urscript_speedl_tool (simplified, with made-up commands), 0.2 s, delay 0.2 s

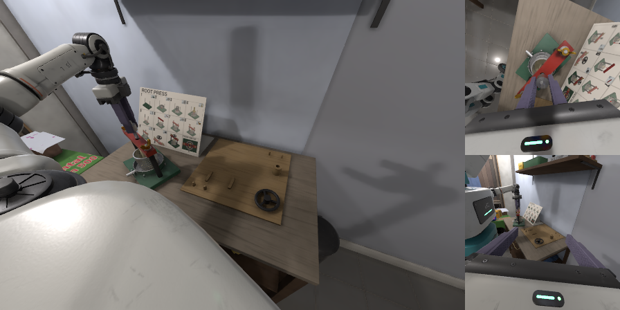R 424 141 -62, -55 19 81, 83 6 55, 128. L -391 317 524, 0 100 0, -12 0 99, 31. Base. Head 43 41. Camera 551, 0 66 75, 100 0 0

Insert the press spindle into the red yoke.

right: speedl(in_tool([0.000, 0.000, 0.000, 0.00, 0.00, 0.00]), a=5)
right: rq_move(0)
left: speedl(in_tool([0.002, 0.000, 0.027, 0.00, 0.00, 0.00]), a=5)
left: rq_move(255)
set_base([0.000, 0.000, 0.00])
set_head([0.00, 0.00])
